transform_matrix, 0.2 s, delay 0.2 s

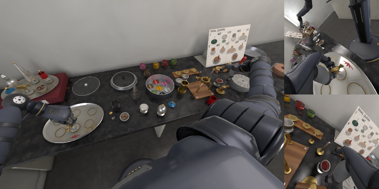R 248 -852 81, 1 0 -100, 86 -51 1, 64, tips 15 7 124, 24 86 125, 6 87 125, -10 40 66, -21 39 59. L 513 153 68, 3 1 -100, 50 86 2, 7, tips 15 -33 124, 24 -55 124, 6 -55 123, -9 -41 58, -21 -40 52. Base. Head -34 52. Camera 106 -44 606, 51 -34 -79, -56 -83 0
right matrix: 0.509 0.861 0.007 0.248 0.861 -0.509 0.000 -0.852 0.003 0.006 -1.000 0.081; gripper: 0.064; thumb: 0.015 0.007 0.124; index: 0.024 0.086 0.125; middle: 0.006 0.087 0.125; ring: -0.010 0.040 0.066; little: -0.021 0.039 0.059
left matrix: -0.865 0.501 0.032 0.513 0.502 0.865 0.008 0.153 -0.023 0.023 -0.999 0.068; gripper: 0.007; thumb: 0.015 -0.033 0.124; index: 0.024 -0.055 0.124; middle: 0.006 -0.055 0.123; ring: -0.009 -0.041 0.058; little: -0.021 -0.040 0.052
base: 0.000 0.000 0.000
head: -0.595 0.906

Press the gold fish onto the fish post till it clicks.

right matrix: 0.508 0.861 0.003 0.253 0.861 -0.508 -0.003 -0.852 -0.001 0.004 -1.000 0.082; index: 0.024 0.087 0.125; little: -0.022 0.040 0.059
left matrix: -0.865 0.502 0.006 0.513 0.502 0.865 0.007 0.155 -0.001 0.009 -1.000 0.067; gripper: 0.000; thumb: 0.022 -0.078 0.097; index: 0.019 -0.035 0.114; middle: 0.004 -0.032 0.111; ring: -0.010 -0.042 0.057; little: -0.021 -0.042 0.051
base: 0.000 0.000 -0.001
